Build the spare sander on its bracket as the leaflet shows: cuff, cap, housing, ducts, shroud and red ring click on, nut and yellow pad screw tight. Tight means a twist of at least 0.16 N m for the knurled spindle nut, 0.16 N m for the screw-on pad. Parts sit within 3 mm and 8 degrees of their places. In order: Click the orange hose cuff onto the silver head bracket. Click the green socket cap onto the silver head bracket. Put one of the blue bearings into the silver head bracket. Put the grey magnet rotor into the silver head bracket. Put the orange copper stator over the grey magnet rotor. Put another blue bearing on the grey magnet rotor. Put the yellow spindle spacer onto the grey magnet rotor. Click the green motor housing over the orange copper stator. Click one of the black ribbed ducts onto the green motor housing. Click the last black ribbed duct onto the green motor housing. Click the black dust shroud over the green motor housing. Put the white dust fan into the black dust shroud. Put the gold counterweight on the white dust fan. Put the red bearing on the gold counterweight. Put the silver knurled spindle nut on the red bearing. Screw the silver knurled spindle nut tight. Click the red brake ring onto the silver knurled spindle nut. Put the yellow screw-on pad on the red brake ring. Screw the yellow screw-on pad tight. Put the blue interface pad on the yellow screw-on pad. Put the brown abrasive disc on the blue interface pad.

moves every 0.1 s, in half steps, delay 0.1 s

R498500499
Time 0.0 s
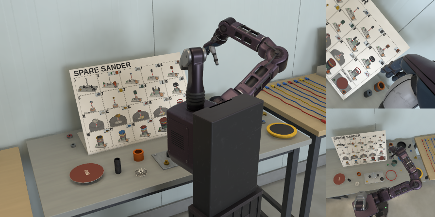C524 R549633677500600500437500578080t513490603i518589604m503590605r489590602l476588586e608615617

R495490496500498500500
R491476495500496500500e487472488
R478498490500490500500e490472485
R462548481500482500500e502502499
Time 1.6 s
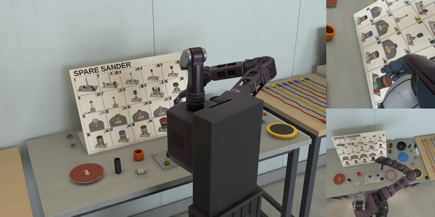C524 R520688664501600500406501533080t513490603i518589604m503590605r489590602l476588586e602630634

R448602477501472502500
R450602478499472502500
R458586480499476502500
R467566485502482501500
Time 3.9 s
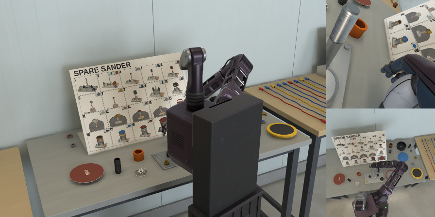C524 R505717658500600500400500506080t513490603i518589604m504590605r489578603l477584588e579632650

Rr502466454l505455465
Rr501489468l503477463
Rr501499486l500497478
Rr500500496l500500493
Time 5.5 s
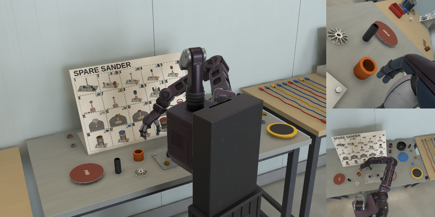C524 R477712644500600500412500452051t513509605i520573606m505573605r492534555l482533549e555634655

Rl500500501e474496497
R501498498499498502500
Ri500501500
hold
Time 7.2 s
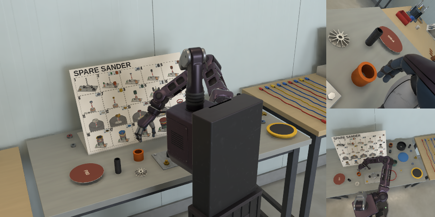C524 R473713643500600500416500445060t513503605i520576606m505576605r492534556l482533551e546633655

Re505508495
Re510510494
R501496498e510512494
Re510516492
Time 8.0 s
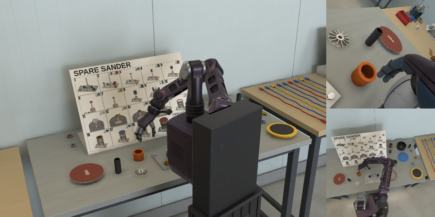C524 R473713643500600500416500445060t513503605i520576606m505576605r492534556l482533551e549637653

Re510522492
Re508522492
Re509524490
Re509526490
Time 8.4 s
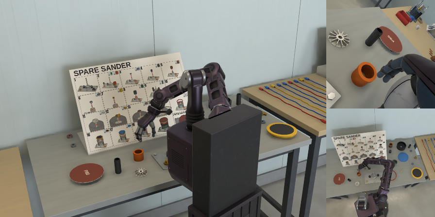C524 R473713643500600500416500445060t513503605i520576606m505576605r492534556l482533551e551641651

Re509528490
Re509528490
Re509528490
R499500498e507528489
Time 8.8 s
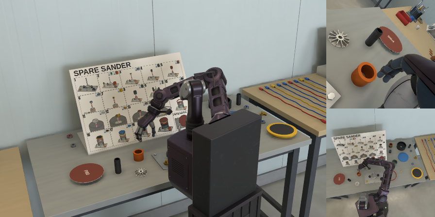C524 R473713643500600500416500445060t513503605i520576606m505576605r492534556l482533551e553647649

Re507526491
Re504520493
hold
Re502510499
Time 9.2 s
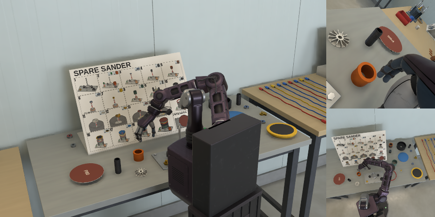C524 R473713643500600500416500445060t513503605i520576606m505576605r492534556l482533551e554652647

hold
R501502498e502508499
hold
hold
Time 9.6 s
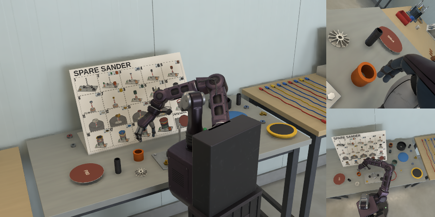C524 R473713643500600500416500445060t513503605i520576606m505576605r492534556l482533551e554653647

hold
hold
R471512486500484500500e467524514
R445522473500470500500e435546524
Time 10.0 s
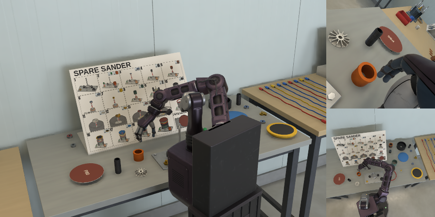C524 R473713642500600500417500445060t513503605i520576606m505576605r492534556l482533551e554653647

R441524471500470500500e437554524
R460518481500478500500e459554522
R482508491e481538516
hold
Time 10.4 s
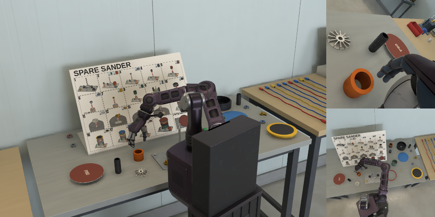C524 R463717638500600500428500430060t513503605i520576606m505576605r492534556l482533551e543662651

hold
hold
hold
R501504488
R502510478
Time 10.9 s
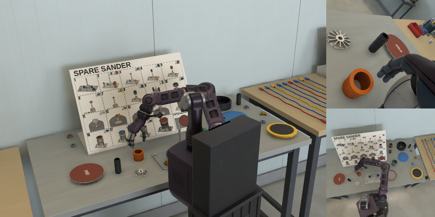C524 R463717638500600500428500430060t513503605i520576606m505576605r492534556l482533551e543664652

R502520463
R501530457
R501538465e496514505
R501540482e496522507
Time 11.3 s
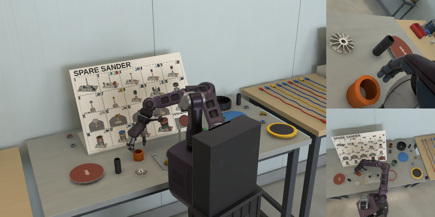C524 R463721632500600500428500430060t513503605i520576606m505576605r492534556l482533551e543664652

R500532492e498522508
R499522496
R499510498
hold
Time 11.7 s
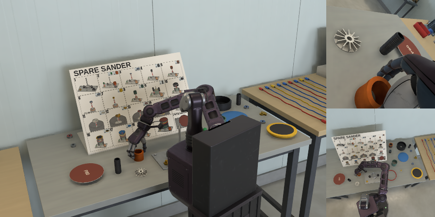C524 R463727630500600500428500430060t513503605i520576606m505576605r492534556l482533551e542668653

R501500498
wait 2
Rt500503500i500496500m500495500
hold
Rm500495500
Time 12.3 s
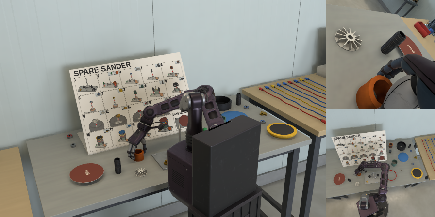C524 R463728630500600500428500430059t513504605i520575606m505575605r492534556l482533551e542668653

Rt500503500i500496500m500495500
Ri500496500m500495500
Rt500503500i500496500m500495500
Rt500503500i500496500m500495500
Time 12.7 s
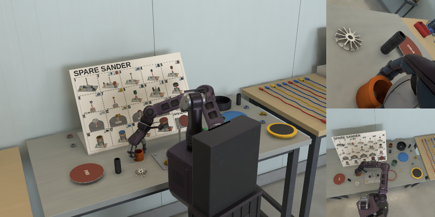C524 R463728630500600500428500430049t513507605i520570606m505568605r492534556l482533551e542668653

Rt500503500i500495500m500495500
Rt500503500i500495500m500498500
Rt500498500i500494500m500501500
Rt500499500i500499500m500499500
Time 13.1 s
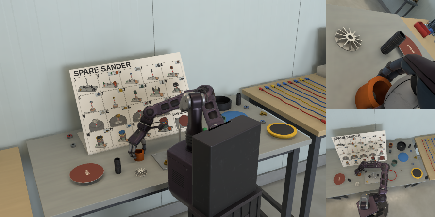C524 R463728630500600500428500430043t513509605i520565606m505565605r492534556l482533551e542668653

Rt500511499i500495499m500494499r500500499l500500499
Rt501525496i499490498m500488497r500500497l500500498
Rt502532492i499486496m499485495l501500498
Rl501500498
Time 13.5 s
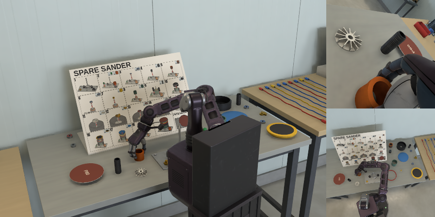C524 R463728630500600500428500430040t513510605i520563605m505563605r492534555l482533550e542668653

Rt502528493i498485496m500484495r500500498l501500498
Rt501522496i498488498m500487497r500500498
Rm500487496r500500498l500500498
Rr500500498l500500498
R499494498r500500498
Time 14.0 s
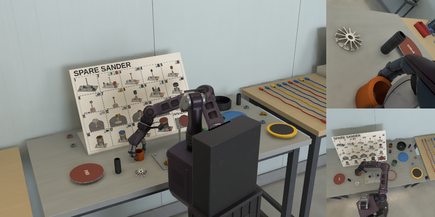C524 R463728630500600500428500430039t513511605i520562605m505563605r492534551l483533547e542668653

R499474496502498501500
R501452488502494501500r500500498l500501498
R508450471500482500500
R512460458500474500500e498500499
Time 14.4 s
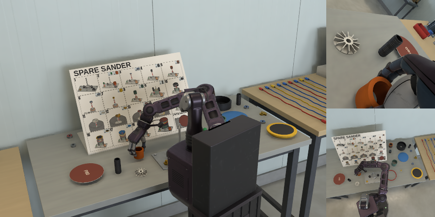C524 R463724629500600500430500429039t513510605i520562605m505563605r492534549l482533545e542666652

R509480467501480498500e495510503
R504492487r500501499l500501499e497508503
R499498496500498500500e498504501
hold
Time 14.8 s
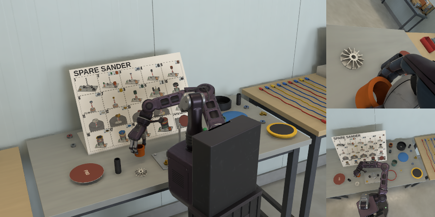C524 R465719624500600501439501421039t513510605i520562605m505563605r492534548l482534544e542666652

hold
R506488477500486500500r499501500e497510503
R511482466500478500500e495510503
R509484474e497510503
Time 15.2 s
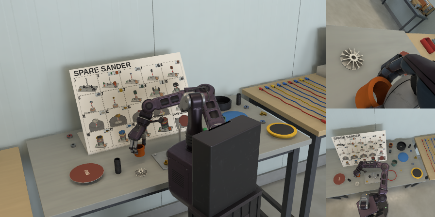C524 R465719624500600500440500420039t513510605i520562605m505563605r492534547l482535543e542667653

R503494488r500501499e499504502
Rm500488497e500502500
hold
hold
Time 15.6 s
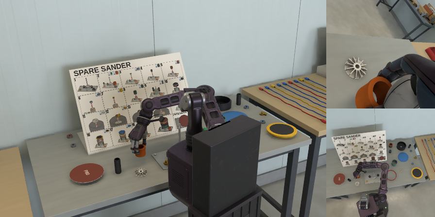C524 R467716619500600500447500415039t513510605i520562605m505563605r491536547l482535543e541668653

R499496498
R501486498e500488500
R501472498e500472500
R501456498e500458500
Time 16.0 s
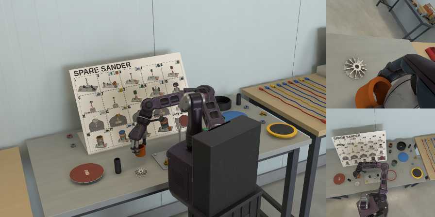C524 R467716619500600500447500415039t513510605i520562605m505563606r492536547l482535543e541667653

R499448498e500454500
R499442498e501450498
R499450498e500454500
R501454498e500454500
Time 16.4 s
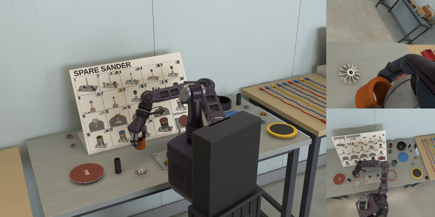C524 R467706619500600500447500415039t513510605i520562605m505563606r492536547l482535543e541658653

R501456498e500454500
R499454498e500454500
R499456496e500456500
R499454498e500456500
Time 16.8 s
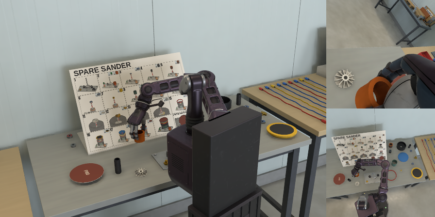C524 R467697619500600500447500415039t513510605i520562605m505563606r492536547l482535543e541649653

R501456498e500458500
R501456498e500458500
R501458498t500524495m500488496e500458500
R499462498e500460500
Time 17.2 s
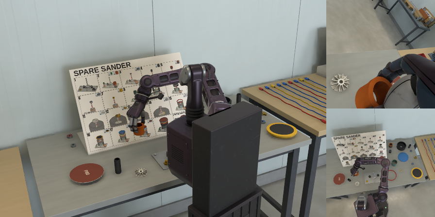C524 R467688619500600500447500415039t513510605i520562605m505563606r492536547l482535543e541641653

R499470498e499464502
R499482496e499476502
hold
hold
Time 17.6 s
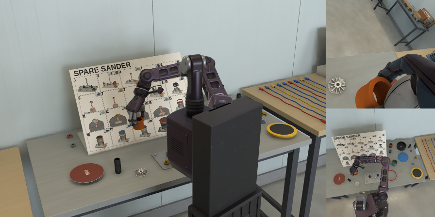C524 R467682619500600500447500415039t512510605i520562605m505563606r492536547l482535543e541633653

hold
hold
hold
R500498500
R504498507
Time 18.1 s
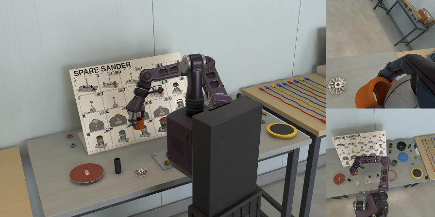C524 R467682619500600500447500415039t512510605i520562605m505563606r492536547l482535543e541634653

R509498519500504500500
R516496533500508500500e525492501
R524494548500512500500e538484498
R534490559500514500500e549482497
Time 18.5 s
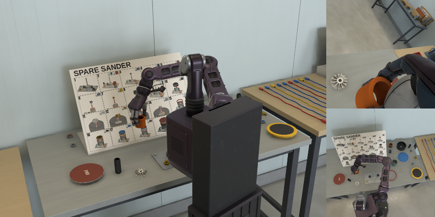C524 R469682625500600500444500417039t512510605i520562605m505563606r492536547l482535543e544633653

R543486570500518500500e557482495
R553480579501522498500e564480493
R563476586502524499500e570478488
R571474588502526501500t502526494i499488497m500486495e573478483
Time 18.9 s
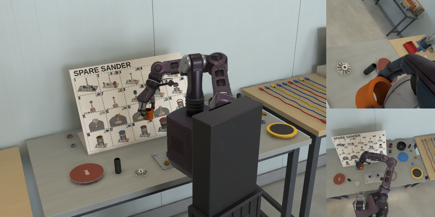C524 R478679640500600500434500425039t512510605i520562605m505563606r492536547l482535543e555630652

R581472589500528500500t502529494i499486497m500485495e579480478
R593468586501530498500t502532492i498485496m500484494e578482474
R601468580501530498500e579482468
R606472573502532499500i498485496e580486464
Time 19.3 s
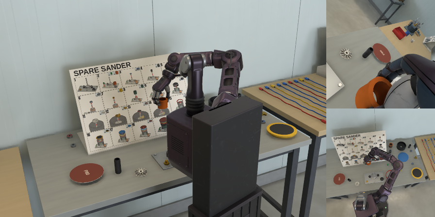C524 R492674655499600500422499437039t512510605i520561605m505562605r492536547l482535543e570626648

R611476564501532498500e578492464
R615482557501532498500e575498461
R615490548501530498500e573504460
R612502537501528498500e571512459
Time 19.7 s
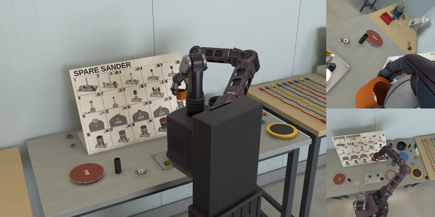C524 R518669670499600500409499458039t512510605i520561605m505562605r492536547l482535543e586625641

R607512527501526496500e566520462
R599526517501524496500e564530464
R587538509501520496500e559538466
R572550501501516498500
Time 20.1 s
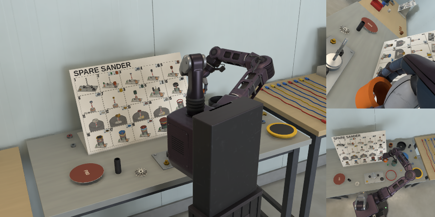C524 R536672676499600500404499473039t512510605i520561605m505562605r492536547l482535543e600629633

R553556496501510498500t503533491e545562481
R532558490e534568491
R514556487e524566496
R500554485501498498500e514562502
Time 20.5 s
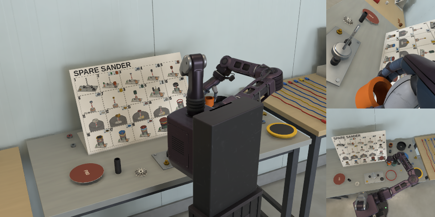C524 R548684675499600500402499481039t513510605i520561605m505562605r492536547l482535543e609641629

R488552484501494498500t502528493i499487497m500485495e507556506
R478550483501490498500t502524495i499489497m500488496e499550512
R466548480501486498500t501523495e493544517
R458546478500484500500e485540523
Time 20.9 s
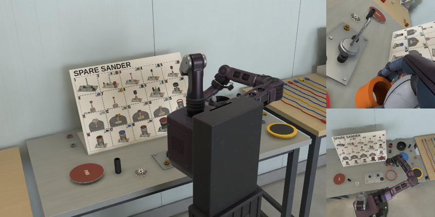C524 R546695672500600500403500476039t513510605i520561605m506562605r492536547l482535543e611652630

R453540477500482500500i498490498e479536523
R449536476498480499500e476534529
R444532476500478500500e471532531
R442526476500476500500
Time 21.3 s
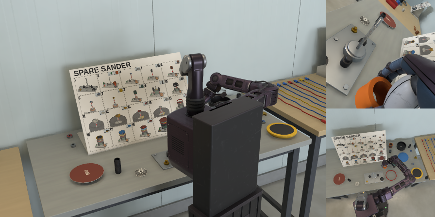C524 R537703668500600500407500464039t513510604i520562605m506562605r492536547l482535543e607660635

R444522476500474500500e464524534
R448516477500474500500e464502532
R453510481502476501500t501525495i499489498
R460506481500476500500t501524496e468488526
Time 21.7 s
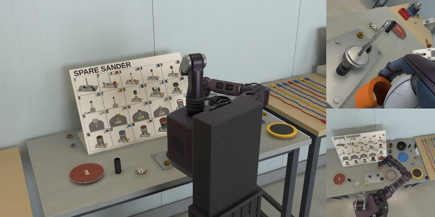C524 R526707664500600500415500448039t513510604i520562605m506562605r492536547l482535543e600664641

R465506484500478500500
R470500488500480500500t501525495e471476523
R474500489500480500500t501524496
R481496493500482500500t501525495
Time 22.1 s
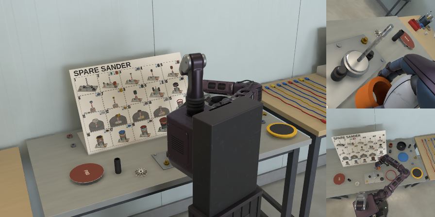C524 R519708661500600500423500436039t513510604i520561605m506562605r492536547l482535543e593662646

R487498494500484500500t501524495
R491496495500488500500
R492496498500490500500
R494496498500492500500
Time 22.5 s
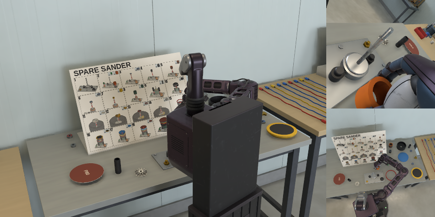C524 R517708660500600500430500428039t513510604i520561605m506562605r492536547l482535543e589661648

R496496499500492500500
R498496499
hold
hold
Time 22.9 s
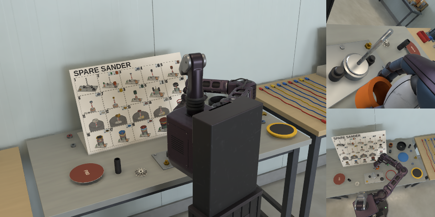C524 R516707661500600500434500425039t513510604i520561605m506562605r492536547l482535543e587661649

hold
hold
hold
hold
R498498499
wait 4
R497500495 B500499500
R493500494500498500500 B500498499
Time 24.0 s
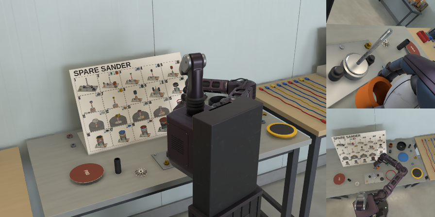C524 R516707661500600500434500425039t513510604i520561605m506562605r492536547l482535543e587661649

R492498492 B501497498
R490498491 B501496498
R486498490 B501495497
R485500488500498500500 B501494497
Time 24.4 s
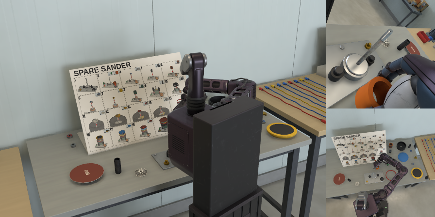C524 R516707661500600500434500425039t513510604i520561605m506562605r492536547l482535543e588661651

R483500485 B501493496
R481500485502498501500 B501492496
R480498484 B502491495
R476498481500498500500 B502490495
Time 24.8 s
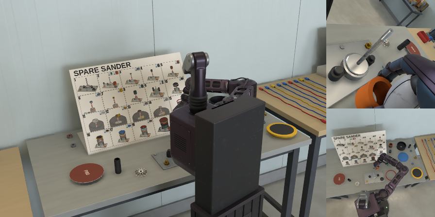C524 R516707661500600500434500425039t513510604i520561605m506562605r492536547l482535543e589661653

R473498478 B502489495
R473500478500498500500 B502488494
R471498476500496500500 B502488493
R470500475 B502487493
